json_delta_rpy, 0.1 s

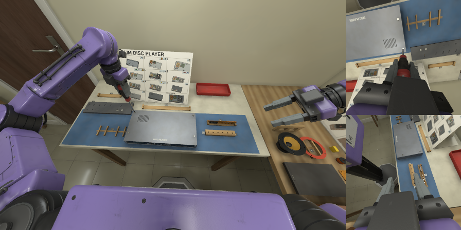R 362 -332 258, 2 70 -71, 100 -3 0, 55. L 504 243 207, 0 -1 -100, 36 93 -1, 30. Base. Head 2 55. Camera 122 3 588, 57 2 -82, 4 -100 0

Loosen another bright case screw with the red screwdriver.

{"left": {"position": {"x": -0.8, "y": -0.7, "z": -0.5}, "rotation": {"roll": -0.1, "pitch": 0.0, "yaw": 10.4}, "grip": 0.00}}
